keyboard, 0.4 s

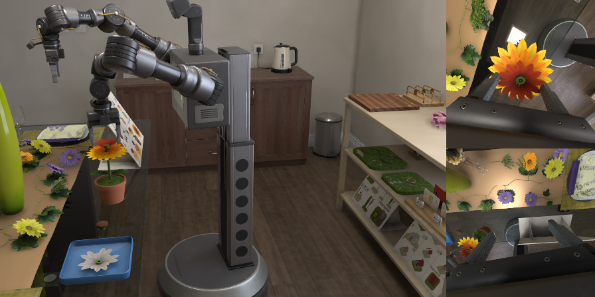R -709 399 1852, 0 100 0, -28 0 96, 110. L -449 585 1567, 0 100 0, 93 0 37, 84. Base. Camera 833, 0 37 93, 100 1 0

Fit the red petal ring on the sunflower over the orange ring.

L> f8 z20
